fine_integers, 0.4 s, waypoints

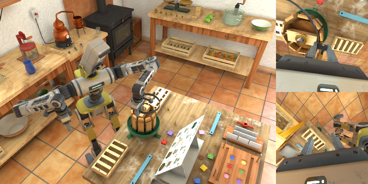R 340 -292 352, 0 0 -100, -100 0 0, 58. L 434 151 288, -1 2 -100, 46 -89 -2, 32. Base. Camera 1293 -350 1358, -64 38 -67, 53 85 -3
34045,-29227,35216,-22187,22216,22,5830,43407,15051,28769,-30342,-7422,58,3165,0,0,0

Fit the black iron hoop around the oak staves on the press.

34033,-29226,35189,-22183,22212,31,5830,43066,12343,26215,-30268,-7343,100,0,-2,1,-1
